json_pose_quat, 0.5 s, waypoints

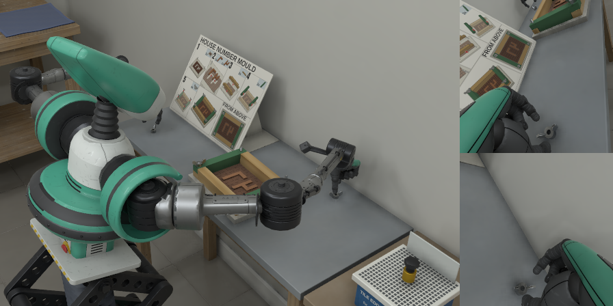R 699 -204 46, 3 2 -100, 84 54 3, 20, tips 15 22 125, 15 72 126, 7 44 74, -10 40 66, -21 39 60. L 437 454 49, 2 -2 -100, -62 79 -3, 21, tips 15 -22 124, 16 -72 125, 7 -44 74, -10 -41 66, -21 -39 60. Base. Camera -400 -1174 1089, 49 68 -55, 81 -59 0
{"right": {"position": [0.699, -0.204, 0.046], "rotation": [0.008, 0.479, 0.877, 0.014], "gripper": 0.020, "thumb": [0.015, 0.022, 0.125], "index": [0.015, 0.072, 0.126], "middle": [0.007, 0.044, 0.074], "ring": [-0.010, 0.040, 0.066], "little": [-0.021, 0.039, 0.060]}, "left": {"position": [0.437, 0.454, 0.049], "rotation": [0.006, -0.327, 0.945, -0.013], "gripper": 0.021, "thumb": [0.015, -0.022, 0.124], "index": [0.016, -0.072, 0.125], "middle": [0.007, -0.044, 0.074], "ring": [-0.010, -0.041, 0.066], "little": [-0.021, -0.039, 0.060]}, "base": [0.000, 0.000, 0.000]}

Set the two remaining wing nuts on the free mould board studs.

{"right": {"position": [0.700, -0.204, 0.012], "rotation": [0.008, 0.476, 0.880, 0.014], "gripper": 0.021, "middle": [0.006, 0.043, 0.074]}, "left": {"position": [0.442, 0.449, 0.015], "rotation": [0.006, -0.319, 0.948, -0.013], "index": [0.015, -0.072, 0.125]}}
